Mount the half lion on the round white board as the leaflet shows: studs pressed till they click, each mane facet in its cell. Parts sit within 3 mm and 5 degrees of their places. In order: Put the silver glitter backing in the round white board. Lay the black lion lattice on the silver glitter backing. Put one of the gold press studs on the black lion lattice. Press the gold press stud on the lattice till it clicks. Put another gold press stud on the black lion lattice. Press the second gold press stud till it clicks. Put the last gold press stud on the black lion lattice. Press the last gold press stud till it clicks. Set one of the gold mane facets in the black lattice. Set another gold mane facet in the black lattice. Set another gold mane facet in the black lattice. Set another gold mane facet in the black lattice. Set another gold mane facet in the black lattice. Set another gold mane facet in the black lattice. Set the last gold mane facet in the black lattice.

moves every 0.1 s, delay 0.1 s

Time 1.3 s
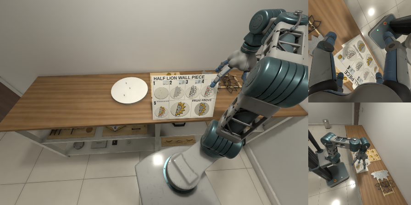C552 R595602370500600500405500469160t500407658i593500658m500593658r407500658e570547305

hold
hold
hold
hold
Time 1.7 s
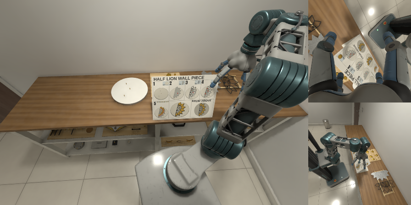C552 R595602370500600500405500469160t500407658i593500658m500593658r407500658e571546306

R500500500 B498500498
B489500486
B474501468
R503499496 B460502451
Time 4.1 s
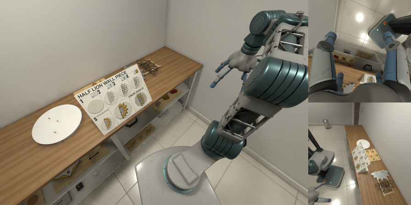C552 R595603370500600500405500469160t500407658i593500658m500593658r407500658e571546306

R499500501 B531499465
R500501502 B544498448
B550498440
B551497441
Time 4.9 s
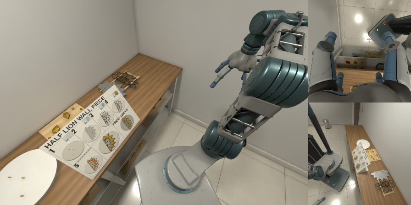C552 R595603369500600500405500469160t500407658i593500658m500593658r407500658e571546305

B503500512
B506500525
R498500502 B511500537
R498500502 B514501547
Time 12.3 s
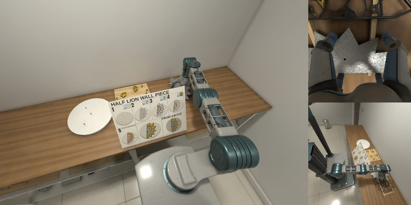C552 R557678423500600500448500415157t500412658i588500658m500588658r411500658e564615351

Rt500497501i489500500m500503500
Rt500500501i493500500m500501500r500500501
Rt500510502i499500501m500495502r510500502
Rt500513502i495500502m500487502r516500503
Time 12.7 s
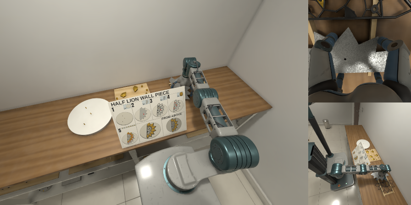C552 R557678423500600500448500415156t500410657i576500658m500585658r409500657e564615351

Rt500511502i494500502
Ri491500502m500492501
Rm500495501r511500502
Rm501496501
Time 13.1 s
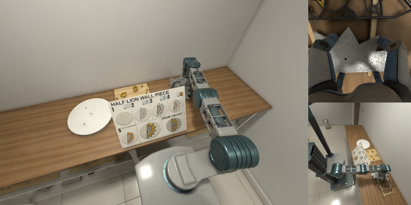C552 R557678423500600500448500415147t500412657i576500659m500579659r414500657e564615351

hold
Ri493499501m501495501
Ri493499501m501495501r511499503e501493501
Ri493499501m502495501r511499503
Ri493499501m502495501r511499503
Ri493499501m502495501r511499503
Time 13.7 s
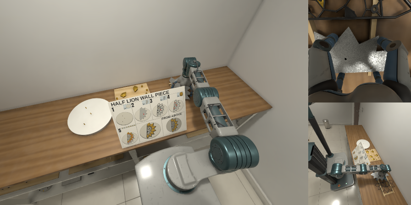C552 R557678423500600500448500415148t500412657i576500659m500579659r414500657e564613351

Ri493498501m502495501r511498503
Ri493498501m502495501r511498503
Ri493498501m503495501r511498503
Rt501511503i493498501m503495501r511498503e498438505
Rt501511503i493498501m503496501r511498502e494399516
Rt501511503i492498501m503496501r511498502e492410518
Rt501511503i492498501m503496501r510498502e491436513
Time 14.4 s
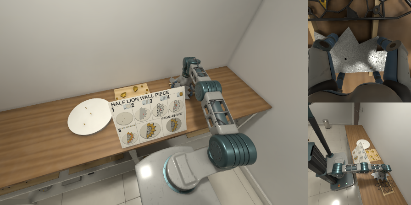C552 R557678424500600500448500415148t500412657i576500659m500579659r414500658e563599354

Rt501511503i492498501m503496501r510498503e491461510
Rt501511503i492498501m503496501r510498503e492477509
Rt501511502i492498500m503496500r510498502e492482509
Rt501511502i492498501m504496500r510498502e491484509
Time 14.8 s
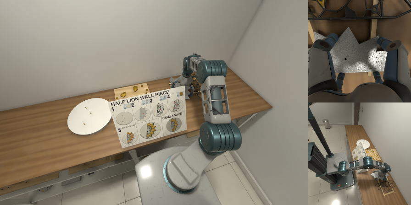C552 R557677423500600500448500415148t500413657i576500659m500579659r413500658e560579359

Rt501511502i493497501m504496500r510497502e490486509
Rt501511503i493497501m504496501r510497502e488487509
Rt501511503i492497501m504497501r510497502e487489509
Rt501511503i492497501m504497501r510497502e487491507
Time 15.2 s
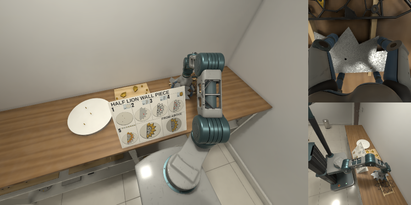C552 R557678423500600500448500415148t500413657i576500659m500579658r413500657e556573362

Rt501511503i492497501m504496501r510497503
Rt501511503i493497501m504496501r510497503
Rt501511503i493497501m504496501r510497503
Ri492497501m504497500r510497502
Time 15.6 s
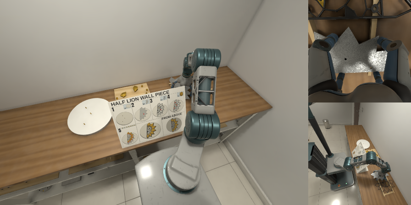C552 R557677423500600500448500414148t500413657i576500659m500580658r413500657e553570364

Ri492497501m504497500r510497502
Ri493497501m504497500r510496502
R500495500t501511503i493497501m504497501r510496503
R499486500t501511503i493497501m504497501r510496503
R494477498t501511503i493498501m504497501r510496503
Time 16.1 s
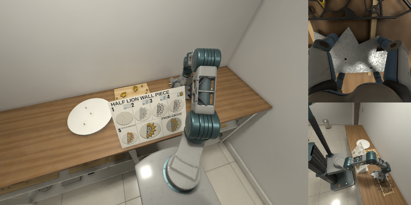C552 R557677423500600500448500415148t500413657i576500659m500580658r413500657e553570364

R486472495t501511503i493498501m504496501r511496503
R472475491t501511502i493498501m504496501r510496502
R457483487t501511502i493498501m504496500r510496502
R448489484t501511502i493497501m504497500r510496502
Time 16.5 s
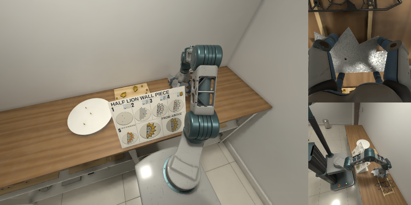C552 R548666420500600501448501415148t500413657i576500659m500580658r413500657e549564359

R445492483t501511503i493498501m504497501r510496502
R445492482t501511503i493498501m504497501r510496502
R445493482t501511503i493498501m504496501r510496503
R444494483t501511503i493498501m504496501r510496503
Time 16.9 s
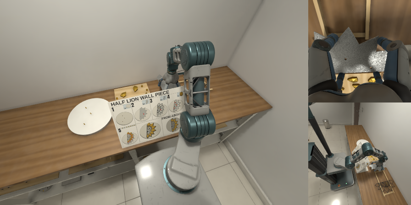C552 R526663413501600501448501415148t500413657i576500659m500580658r413500657e538559353

R444496483t501511503i493498501m504496501r510496503
R445497483t501511503i493498501m504497501r510496503
R445497483t501511503i493498501m504497501r510496502
R445498483t501511503i493498501m504497501r510496502
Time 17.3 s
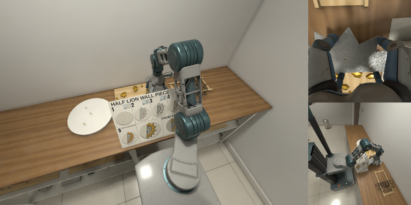C552 R503661405501600500448501415148t500413657i576500659m500580658r413500657e527556349

R444499482i493498501m504496500r510496502
R444499483i493498501m504496500r510496502
R444498483i493498501m504497500r510496502
R444498483t501511503i493498501m504497501r510496503
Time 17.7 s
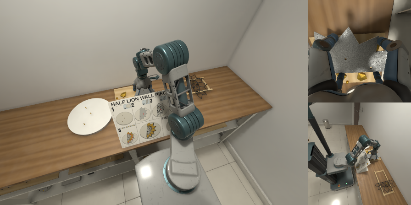C552 R479660398501600500448500415148t500413657i576500659m500579658r414500657e514556347

R444499483500499501500t501511503i493498501m504497501r510496503
R445499482t501511503i493498501m504497501r510496503
R446498481t501511503i493498501m504496501r510496503
R447495478t501511502i493498501m504496500r510496502
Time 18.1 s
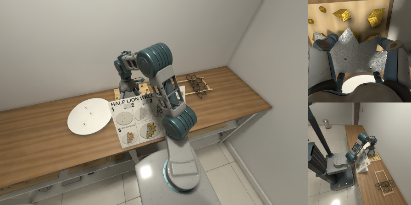C552 R459660391500600500448500414148t500413657i576500659m500580658r413500657e501558345

R449492474t501511502i493498501m504496500r510496502
R455491472500500501500t501511502i493498501m504497500r510496502
R461490473t501511503i493498501m504497501r510496502
R471494479t501511503i493498501m504497501r510496502
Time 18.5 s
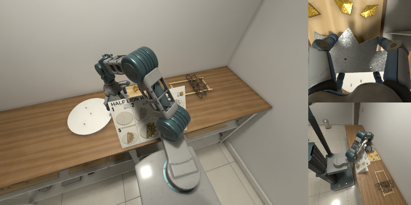C552 R436657379500600500448500414148t500413656i576500659m500580658r413500657e489560341

R482500487t501511503i493498501m504496501r510496503
R492504494t501511503i493498501m504496501r510496503
R497505498t501511503i493498501m504496501r510496503
R499504500t501511503i493498501m504497501r510496503
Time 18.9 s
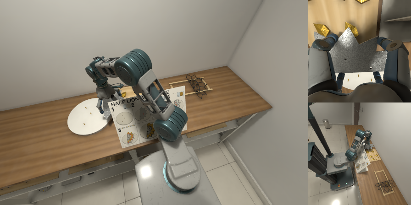C552 R429657374500600500448500414148t500413657i576500659m500579658r413500657e484560338

R500503500t501511503i493498501m504497501r510496502
R501502501t501511503i493498501m504497501r510496502
R501502500t501511503i493498501m504496501r510496502
Rt501511502i493498501m504496500r510496502
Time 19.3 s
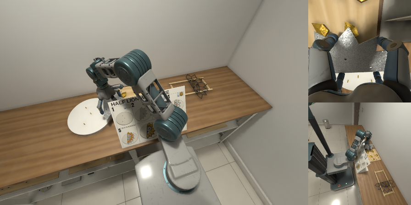C552 R429658374500600500448500414148t500413657i576500659m500580658r413500657e483561338

Rt501511502i493498501m504497500r510496502
Rt501511503i493498501m504497501r510496503
Rt501511503i493498501m504497501r510496503
Rt501511503i493498501m504496501r510496503
Rt501511503i493498501m504496501r510496503
Ri493498501m504496500r510496502
R498500499t501511503i493498501m504497501r510496502
R493501497i492498501m504497500r510496502
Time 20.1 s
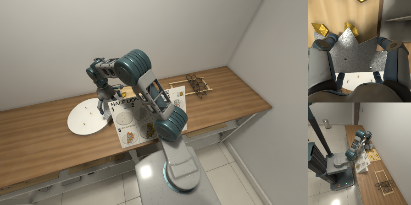C552 R429658374499600500448500414148t500413657i576500659m500579658r414500657e483561338

R485503493i492498501m504497500r510496502
R475506489t501511503i493498501m504496501r510496503
R467508484t501511503i493498501m504497501r510496503
R460509481500501500500t501511503i493498501m504497501r510496503
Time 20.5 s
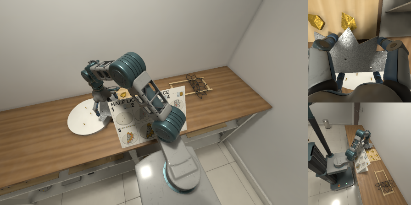C552 R421660371500600500448500414148t500413657i576500659m500580658r413500657e478563338

R456510479t501511502i493498501m504497500r510496502
R454511478t501511502i493498501m504496500r510496502
R455511479t501511503i493498501m504496501r510496502
R461510482t501511503i493498501m504497501r510496502
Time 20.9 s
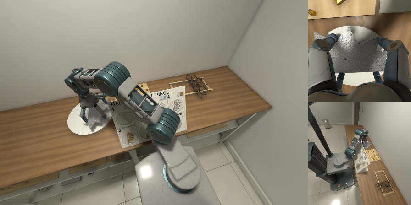C552 R403665362500600499448500415148t500413656i576500659m500579658r413500657e465570334

R469511486t501511503i493498501m504497501r510496503
R483514492t501511503i493498501m504497501r510496503
R494517497t501511503i493498501m504496501r510496503
R499514500t501511503i493498501m504496501r510496502
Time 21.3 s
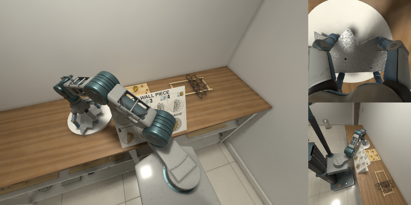C552 R392670357500600500448500415148t500413657i576500659m500580658r413500657e454577331

R500510500t501508502i495498501m503498501r507497502
R500505500t500502500i499500500m501499500r502499500
Rt500499500i501500500m500502500r499500500
Rt500497500i503500500m500504500r497500500
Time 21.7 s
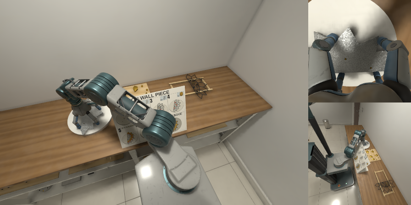C552 R392674357500600500448500415149t500412656i576500659m500580658r413500657e453579331

Rt500495500i507500500m500507500r495500500
Rt500496501i513500500m500509500r494500501
R500500500t500499501i511500499m500507499r498500500
Rt500502501r501500500
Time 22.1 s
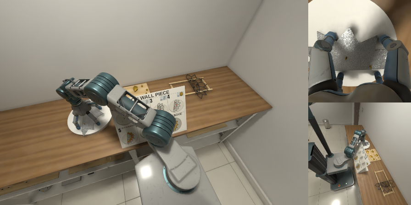C552 R392674357500600500448500415160t500406657i586500659m500588658r407500657e453579331

Ri503500499
hold
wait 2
R502492501
R507484503t500506500i495500500m500494500r507500500
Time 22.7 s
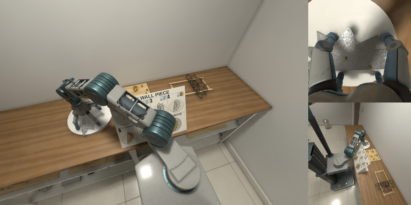C552 R392674357500600500448500415160t500409657i590500658m500591657r409500657e453579331

R521483509500501500500t500512500i488500500m500488500r513500500
R536488515t500512500m500488500r512500500
R547493520t500511500i489500500m500489500r512500500
R552496522t500511500i489500500m500489500r512500500
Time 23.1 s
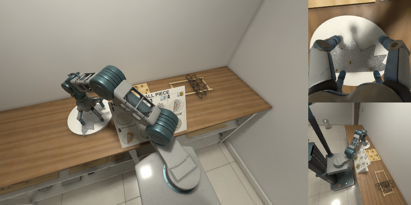C552 R402668361499600500447500415139t500421658i580500658m500579658r421500658e460573333

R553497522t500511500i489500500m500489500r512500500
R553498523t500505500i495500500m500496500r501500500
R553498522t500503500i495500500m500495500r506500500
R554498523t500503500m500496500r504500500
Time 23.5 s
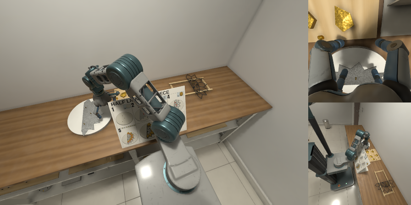C552 R424667371499600500447500415119t500431658i570500658m500570658r430500658e476565338

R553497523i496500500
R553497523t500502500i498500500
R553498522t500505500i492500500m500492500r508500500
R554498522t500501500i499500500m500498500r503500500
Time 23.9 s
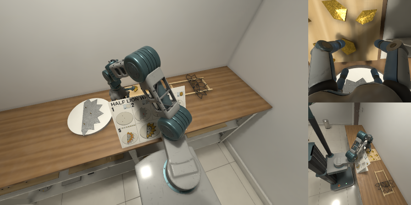C552 R447666381499600500447499415113t500434658i567500658m500566658r435500658e491560342

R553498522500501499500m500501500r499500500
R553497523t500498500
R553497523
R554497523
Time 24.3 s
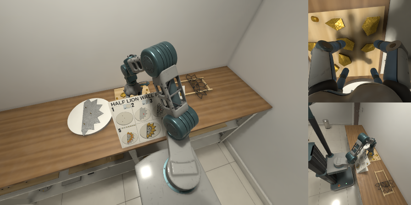C552 R466665389499600500447500415110t500435658i565500658m500565658r436500658e504557345

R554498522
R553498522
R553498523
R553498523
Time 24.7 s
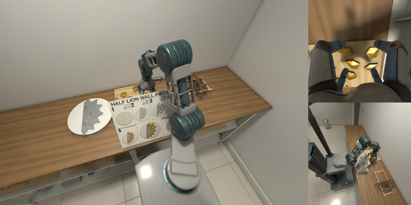C552 R489664399500600500447500415111t500435658i565500658m500565658r435500658e517556348

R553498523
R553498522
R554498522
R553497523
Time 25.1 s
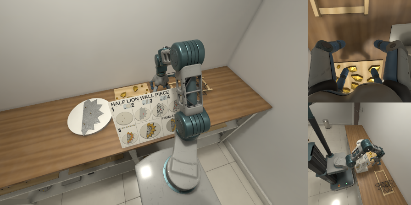C552 R511663408500600500447499415111t500435658i565500658m500565658r435500658e529557352

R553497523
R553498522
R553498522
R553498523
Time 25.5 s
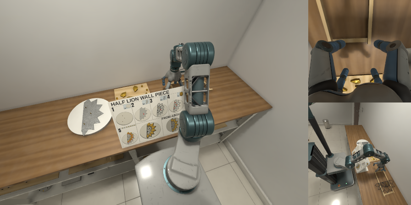C552 R536662419500600499447499415111t500435658i565500658m500565658r435500658e540560356

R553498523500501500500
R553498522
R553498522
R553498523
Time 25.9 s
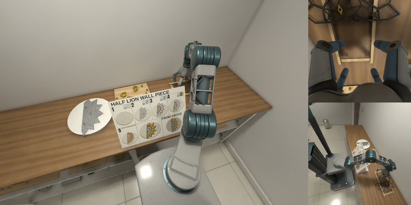C552 R558661429499600499446499416111t500435658i565500658m500566658r435500658e551567362

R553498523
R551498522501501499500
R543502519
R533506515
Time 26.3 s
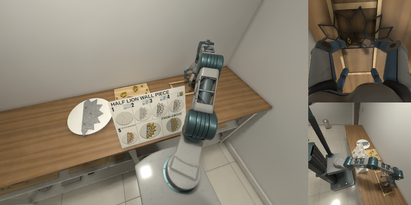C552 R580660438499600499445499416112t500435658i565500658m500566658r435500658e561579369

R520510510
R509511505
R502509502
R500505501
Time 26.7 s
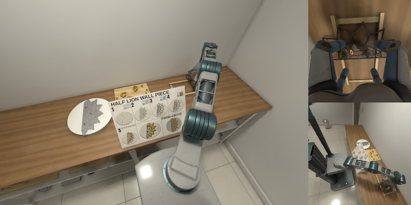C552 R587664441500600499445499416112t500435658i565500658m500566658r435500658e566590373

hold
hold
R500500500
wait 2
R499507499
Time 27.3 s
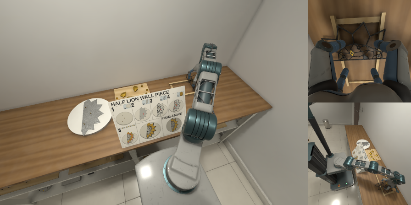C552 R587665441500600500445500416112t500435658i565500658m500566658r435500658e566591373

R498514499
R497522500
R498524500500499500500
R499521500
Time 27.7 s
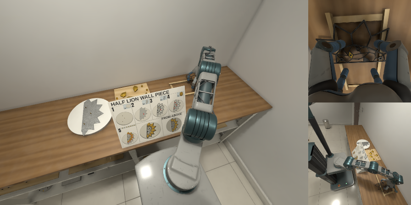C552 R586671441500600500445500416112t500435658i565500658m500566658r435500658e566592374

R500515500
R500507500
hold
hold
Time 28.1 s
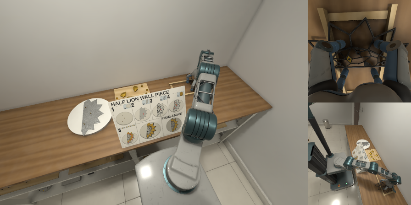C552 R586677441500600500446500416112t500435658i565500658m500566658r435500658e566594374

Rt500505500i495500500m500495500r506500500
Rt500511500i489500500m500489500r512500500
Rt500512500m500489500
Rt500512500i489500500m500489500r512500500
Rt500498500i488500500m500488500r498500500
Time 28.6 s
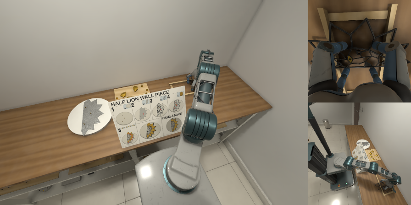C552 R586677441500600500446500416099t500441658i559500658m500559658r441500658e566594374

Rt500501499i498500499m500499499r502500499
Rt500506499i497500499m500497499r508500499
Rt500510499i497500499m500496499r512500499
Ri495499499r511499499
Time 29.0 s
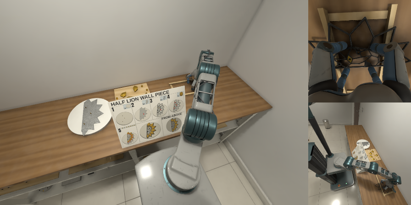C552 R586677441500600500446500416092t500441657i553500658m500553657r442500657e566594374

Rt500508499i495499499m499495499r510499499
Ri495499499m499496499r510499499
Ri495499499m499496499r510499499
Ri496498499m499497499r510498499
Ri496498500m499497500r510498499
R500496500i496498500m499497500r510498499
R500488500i496498500m498497500r510498499
R495479499i495497499m498497499r510497499
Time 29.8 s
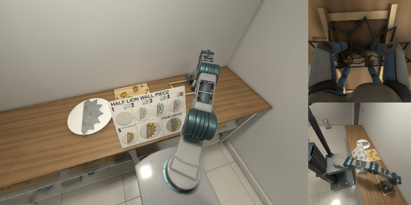C552 R586677441500600500446500416090t500442657i553500657m500551657r443500657e566594374

R488473496i496497499m498497499r510497499
R474475492i496497500m498497500r510497499
R460483488i496497500m498497500r510497499
R450491485i496497500m498498500r510497499
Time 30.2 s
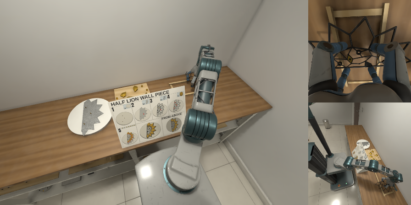C552 R581667440500600500446500416090t500442657i553500657m500551657r443500657e563585372

R446494483i496497500m498498500r510497499
R446494483i496497500m498498500r510497499
R446494483i496496500m498498500r510496499e477480487
R446495483i496496499m498498500r510496499
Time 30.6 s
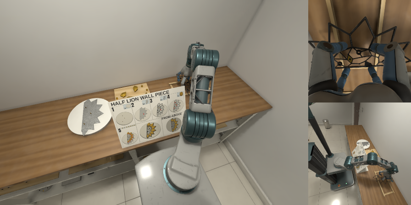C552 R559664433500600500446500416091t500442657i553500657m500552657r443500657e552572366

R447495483i496496499m498498500r510496499
R445496484i496496499m498498500r510496499
R445497484i497496500m498498500r510496499
R446497483i497496500m497498500r510496499
